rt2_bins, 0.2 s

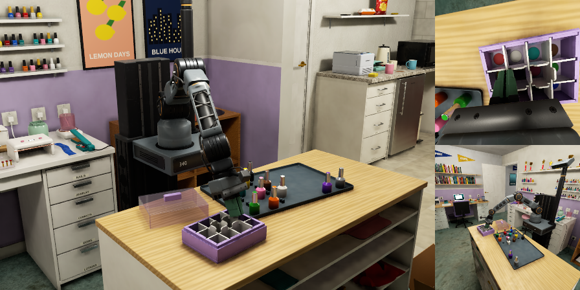R 655 -212 80, 43 2 -90, 4 -100 0, 2. Base. Camera 1461 -971 622, -72 62 -30, 65 76 0

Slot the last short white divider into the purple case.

0 128 129 124 128 128 128 255 128 128 128
